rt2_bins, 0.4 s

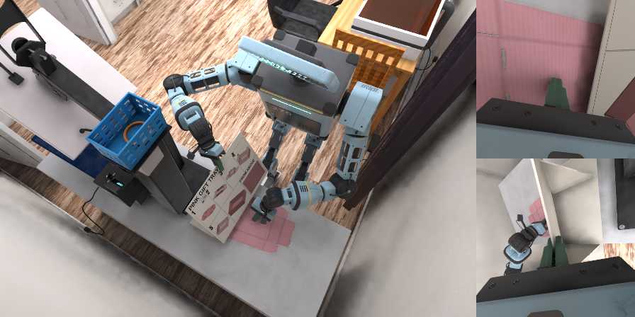R 468 -166 1043, 22 47 -85, -3 -87 -49, 3. L 525 28 778, 36 -28 -89, -8 -96 27, 0. Base. Camera 882 226 2178, -38 -27 -88, -49 87 -6

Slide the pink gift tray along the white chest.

0 128 128 128 128 128 128 254 70 124 128 122 139 125 255 128 128 128
